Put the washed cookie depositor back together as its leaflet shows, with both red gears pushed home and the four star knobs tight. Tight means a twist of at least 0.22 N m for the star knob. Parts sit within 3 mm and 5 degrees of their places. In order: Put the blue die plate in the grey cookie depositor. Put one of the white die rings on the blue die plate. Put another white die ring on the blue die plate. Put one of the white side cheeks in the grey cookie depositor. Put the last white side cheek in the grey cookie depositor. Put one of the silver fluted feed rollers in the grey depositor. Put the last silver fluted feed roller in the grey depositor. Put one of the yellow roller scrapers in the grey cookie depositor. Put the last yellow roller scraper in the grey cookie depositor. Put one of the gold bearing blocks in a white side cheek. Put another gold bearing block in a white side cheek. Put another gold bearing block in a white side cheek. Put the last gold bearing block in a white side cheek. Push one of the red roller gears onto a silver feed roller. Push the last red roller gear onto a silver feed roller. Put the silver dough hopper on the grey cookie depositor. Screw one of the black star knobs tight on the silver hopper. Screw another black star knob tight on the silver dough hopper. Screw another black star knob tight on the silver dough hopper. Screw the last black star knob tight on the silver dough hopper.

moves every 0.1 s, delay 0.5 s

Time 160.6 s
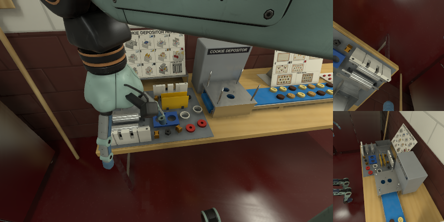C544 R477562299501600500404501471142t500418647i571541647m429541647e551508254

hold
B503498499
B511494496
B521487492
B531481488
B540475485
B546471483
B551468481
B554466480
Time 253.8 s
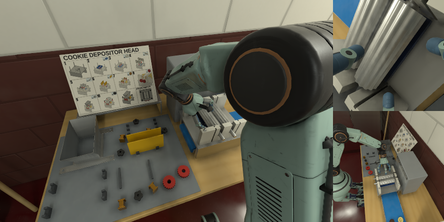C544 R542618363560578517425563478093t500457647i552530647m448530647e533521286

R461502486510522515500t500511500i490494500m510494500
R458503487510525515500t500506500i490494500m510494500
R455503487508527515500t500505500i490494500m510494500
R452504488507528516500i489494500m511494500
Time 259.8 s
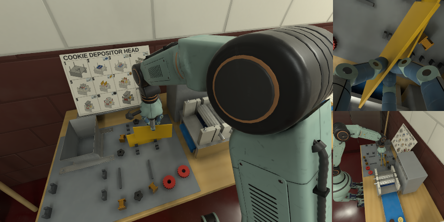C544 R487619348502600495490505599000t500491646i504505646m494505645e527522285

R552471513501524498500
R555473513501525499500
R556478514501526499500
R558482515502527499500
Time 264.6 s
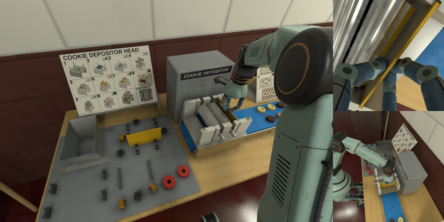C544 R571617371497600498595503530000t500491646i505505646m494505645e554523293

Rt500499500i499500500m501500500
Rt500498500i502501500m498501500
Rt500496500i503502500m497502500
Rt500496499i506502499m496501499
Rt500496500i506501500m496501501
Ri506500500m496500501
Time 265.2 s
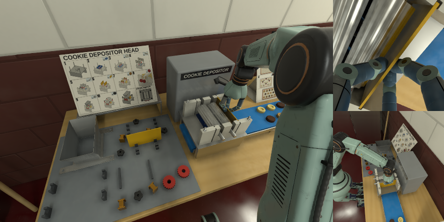C544 R571617371497600499595503530000t500491646i505505646m494505645e554523293

Rt500499500
R500493500i501500500
R500482500
R495479499500497500500
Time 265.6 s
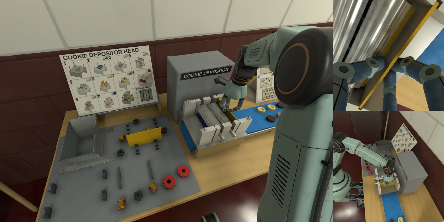C544 R571617371497600499595503530008t500487647i508508646m491507645e554523293

R485485497500491500500
R471493495500485500500
R457498492500480499500
R446502490499476499500
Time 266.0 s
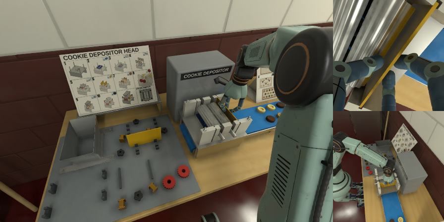C544 R571616371497600499595503530014t500485647i513508646m488507646e554523293

R440503489499473500500
R438506489499472500500
R438508489500472500500
R439509491500473501500
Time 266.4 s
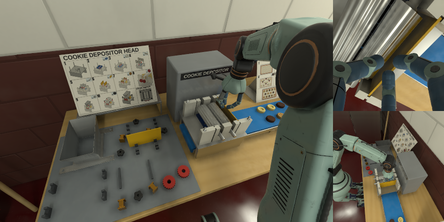C544 R564609370497600499591503542014t500485646i513508646m487507646e551521289

R440511491499473501500
R440513491498472501500
R440515491499473501500
R441516492499475501500
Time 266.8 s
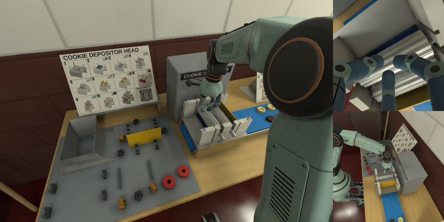C544 R539611365500600497568502573014t500485646i513508646m487507646e544519285

R440517493499475501500
R443518493499477501500
R448518494499479501500
R456516495499481501500
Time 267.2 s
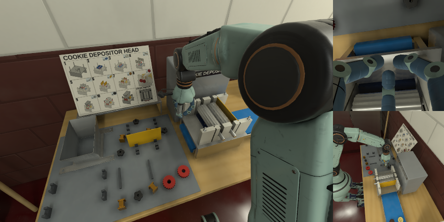C544 R513616361501600496532503595014t500485646i513508646m487507646e536520287

R465514496499484501500
R477514497500488501500
R490514499500494501500
R499511500
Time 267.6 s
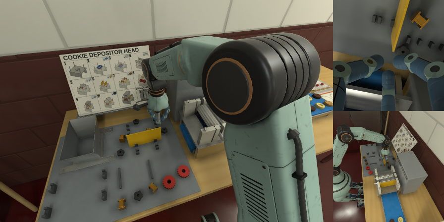C544 R488623358503600495496505600014t500485646i513508646m487507646e526526291

hold
hold
hold
R500505499t500492500i507504500m493504500
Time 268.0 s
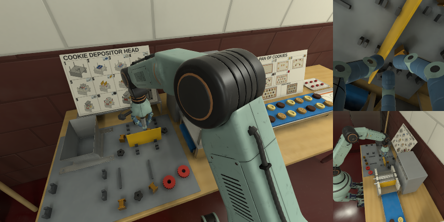C544 R472629356504600495472506596014t500485646i513508646m487507646e518532295

R499510498
R499514499t500494500
R500516500
R501514500
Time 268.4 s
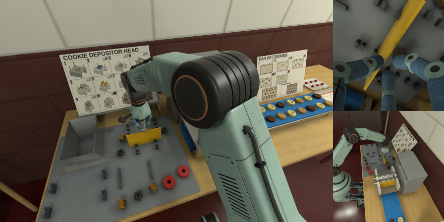C544 R472632356503600494470506595014t500485646i513508646m487507646e517533296

R501510500
R500505500
hold
hold
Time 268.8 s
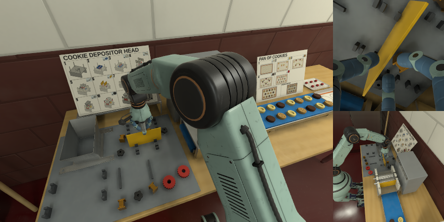C544 R472636356503600494470506595028t500477646i519511646m482511646e516534297

hold
Rt500505500i496498500m504498500
hold
Rt500505500i496498500m504498500
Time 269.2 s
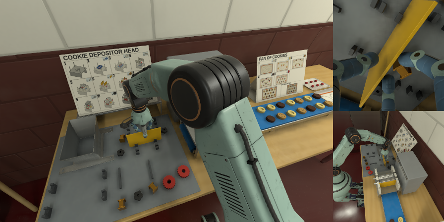C544 R472640356503600494470506595030t500477646i520512646m481511646e515535298

Rt500505500i496497500m504498500
Rt500505500i496497500m504498500
Rt500505500i496497500m504497500
Rt500505500i496498500m504497500
Rt500505500i496498500m504497500
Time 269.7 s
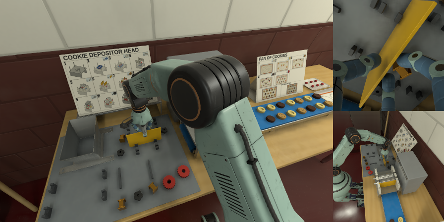C544 R472640356503600494470506595022t500481647i517510646m483510646e515535298

Rt500505500i496498500m504497500
Rt500499500i496497500m500500499
Rt500499499i495497499m500500499
R500501500i495496499
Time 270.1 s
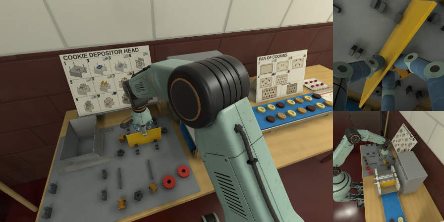C544 R472640356503600494470506595012t500487647i513507646m488507647e515535298

Ri495496499
Rt500506497i494496496m505497497
Rt500514493i485491489m515491491
Rt500521488i478486481m523486483
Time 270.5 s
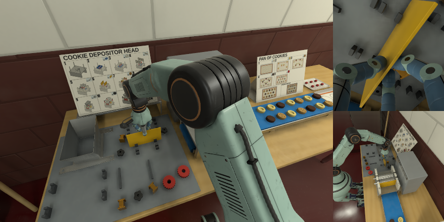C544 R472640356503600494470506595008t500488647i510506647m489506647e515535298

Rt500521488i477485481m522487483
Ri478485481
hold
hold
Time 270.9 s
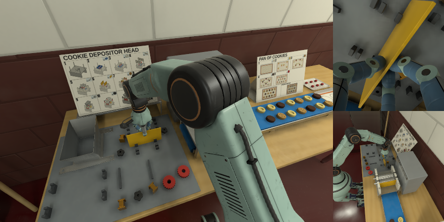C544 R472641356503600494470506595003t500488646i505505646m491505645e515535298

R500485500
R501471500500501500500
R505466500500506500500
R513467500501512500500
R526462501501519500500
R537458501501524499500
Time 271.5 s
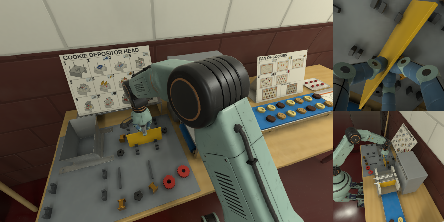C544 R472641355503600494470506595000t500490646i504504645m494505644e515535298

R544456502501526499500
R546456503501526499500
R548457504501527499500
R550458504501529499500
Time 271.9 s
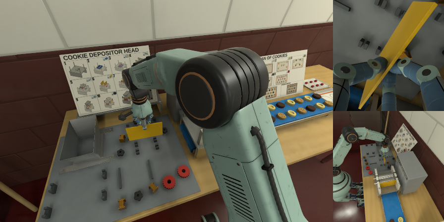C544 R475627356502600495479505598000t500490646i504504645m494505644e520530294

R552462505501530499500
R554465506501530499500
R556470507501532499500
R557477508501533499500
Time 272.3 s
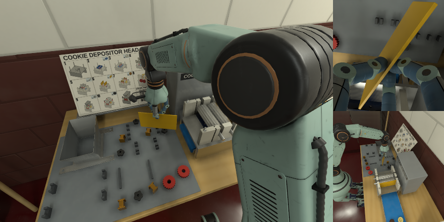C544 R492609356501600496516503599000t500490646i504504645m494505644e531521285

R553486509501532499500
R546495508501529499500
R535503506501525499500
R523508504501519499500
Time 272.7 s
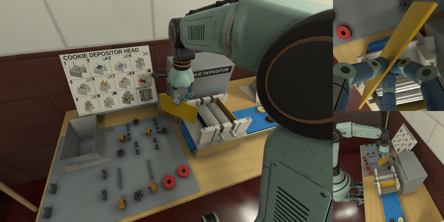C544 R515592359500600498557501582000t500490646i504504645m494505644e539515278

R511512503501511499500
R503514501
R500510500
hold
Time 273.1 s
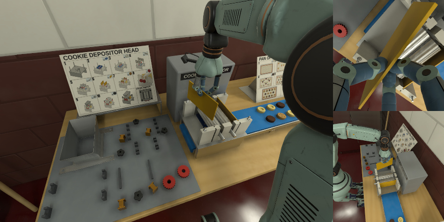C544 R537585362500600500588500547000t500490646i504504645m494505644e544514276

Rt500520488i479485482
hold
hold
R500501500500500502500
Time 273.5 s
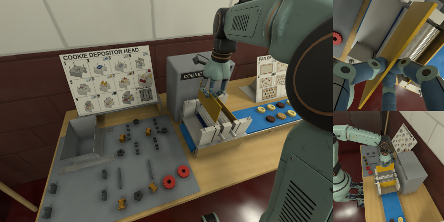C544 R543590363501600500596499530000t500490646i504504645m494505644e545515277

R501503500499499503500
R501504500
R500504500500500501500
R499504500
R500503500
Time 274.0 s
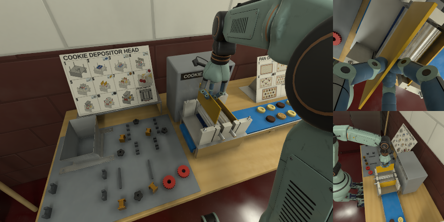C544 R543591363501600501595499530000t500490646i504504645m494505644e545515277

R500503500
R500503500
R500503500
R500504500
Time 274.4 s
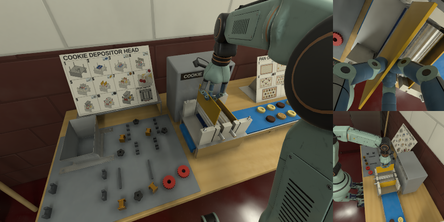C544 R543592363498600500595502531000t500490646i504504645m494505644e545515277

R500505500
R500505500
R500503500
hold
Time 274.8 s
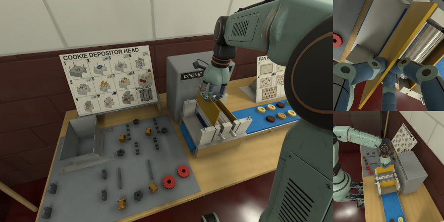C544 R543594363498600500595502530000t500490646i504504645m494505644e545515278

hold
R500506500
R500513500
R500518500
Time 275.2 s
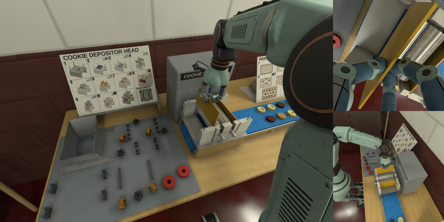C544 R543596363498600500595502530000t500490646i504505645m494505644e545515278

R500520500
R500522500
R500522499
R500520500t500520487i480485483
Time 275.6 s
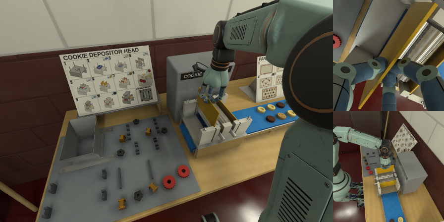C544 R543597363498600500595502530000t500490646i504505645m494505644e545515278

R500519500
R500516500
R500512499
R500508499
